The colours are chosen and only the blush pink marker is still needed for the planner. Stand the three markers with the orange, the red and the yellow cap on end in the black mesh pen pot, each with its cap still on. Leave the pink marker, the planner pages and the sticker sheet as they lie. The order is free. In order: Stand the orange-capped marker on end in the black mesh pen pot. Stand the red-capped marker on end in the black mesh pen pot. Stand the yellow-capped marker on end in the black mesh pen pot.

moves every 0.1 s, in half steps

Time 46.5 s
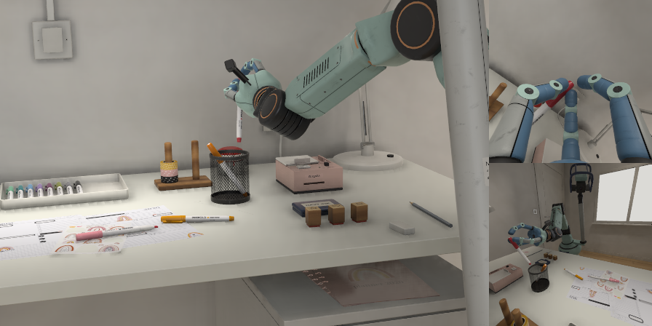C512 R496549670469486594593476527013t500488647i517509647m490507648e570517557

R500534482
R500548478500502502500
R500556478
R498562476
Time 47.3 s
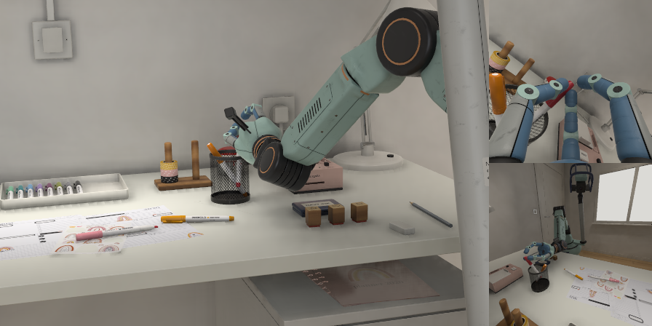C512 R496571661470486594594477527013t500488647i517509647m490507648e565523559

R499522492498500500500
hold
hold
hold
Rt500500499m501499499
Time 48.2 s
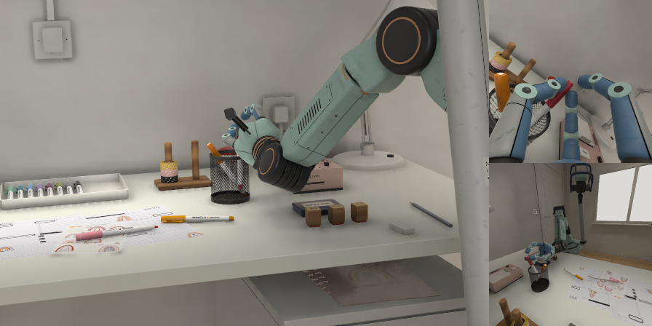C512 R495569660469485594594478527017t500485647i518510647m488508648e565522558

R489436487493488491500t500495500i501501500m493503499
R484436478487482485500i497499500m496502499
R481442472484478482500m499500500
R477450466484476480500m500499500
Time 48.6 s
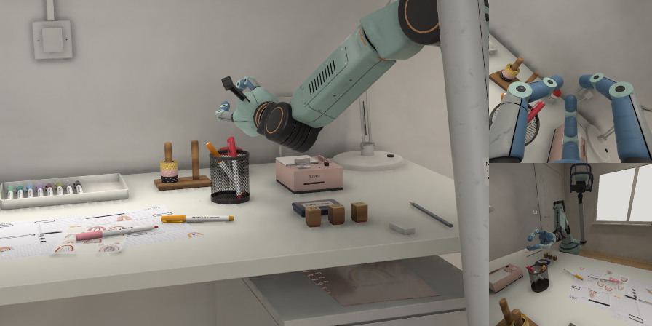C512 R492556655457496590587472540025t500480647i518511647m482511647e573510551

R474458461484474478500
R470468457484474476500
R468478457486474477500
R466486457486474479500
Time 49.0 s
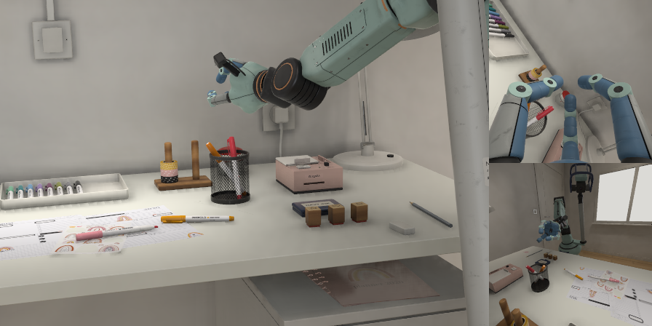C512 R485549646442515580572463559024t500480647i517510647m482510647e580502545

R466492457486474479500
R466498457488474477500
R468506459488476477500
R468512461488476477500
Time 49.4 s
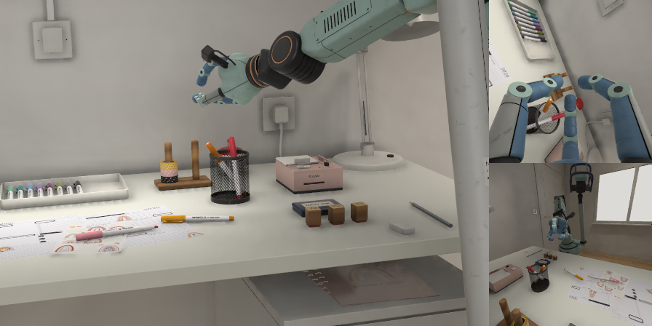C512 R477550634431534564550458576024t500480647i517510647m482510647e582499542

R468514461490474477500
R467520463490474475500
R469526465490476475500
R471530467488476475500
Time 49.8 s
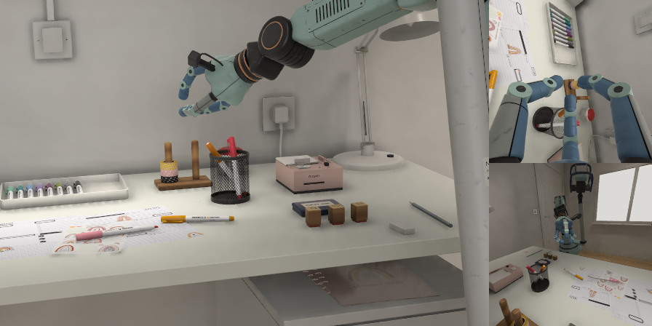C512 R471555627429550550529456585024t500480647i517510647m482510647e580500542

R473532469488476477500
R475538471490476477500
R476540474490476475500
R478544478490476475500
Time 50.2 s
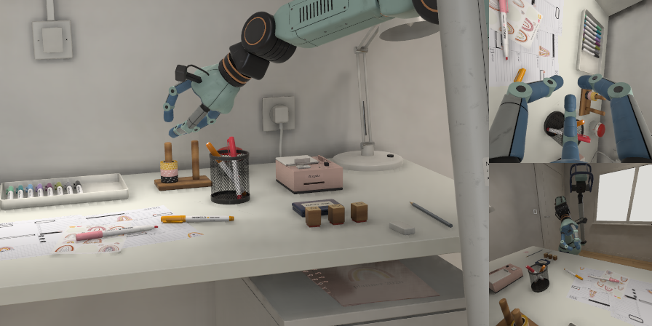C512 R466563620432566533505460591024t500480647i517510647m482510647e574505546

R480546480492476475500
R482550482492476475500
R483552484490478475500
R487556489490478475500
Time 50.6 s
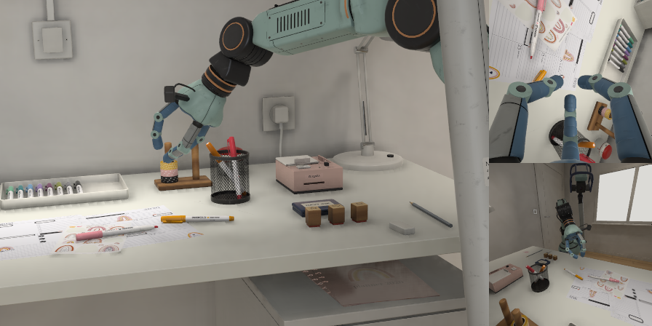C512 R462574615442580517481467592024t500480647i517510647m482510647e565515551

R487560491491476473500
R489562493492476475500
R489566493494478475500
R492562495494484481500
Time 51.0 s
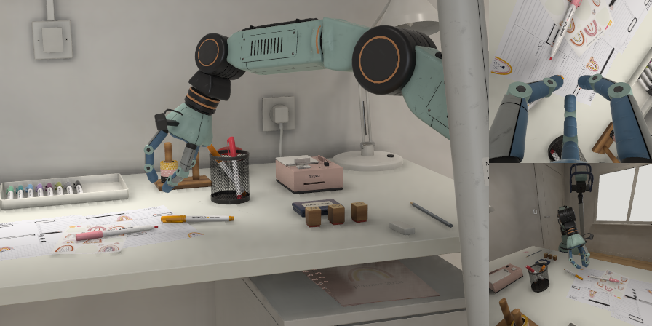C512 R460588613457590503460478589024t500480647i517510647m482510647e554532556

R496554498495490487500
R500532500
hold
R500500500500500500500
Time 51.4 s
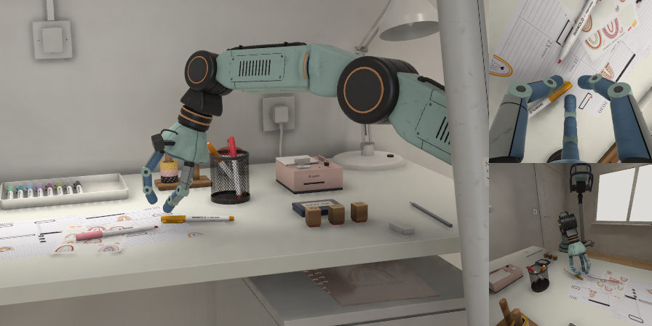C512 R460596613462593499455482587024t500480647i517510647m482510647e550541558

hold
hold
R499504510
R500510518500502500500
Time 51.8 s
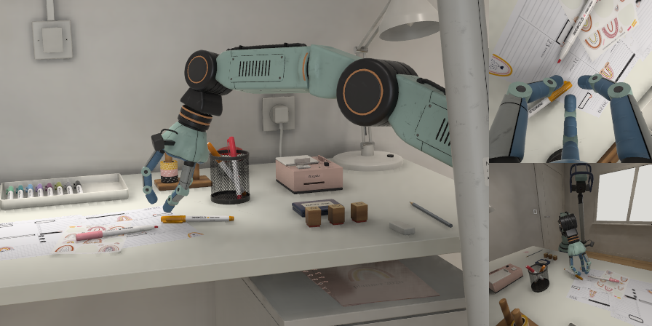C512 R459596613462593499454482587024t500480647i517510647m482510647e550543558

R500520516
R501522510500502500500
R502524504500502500500
R500520500
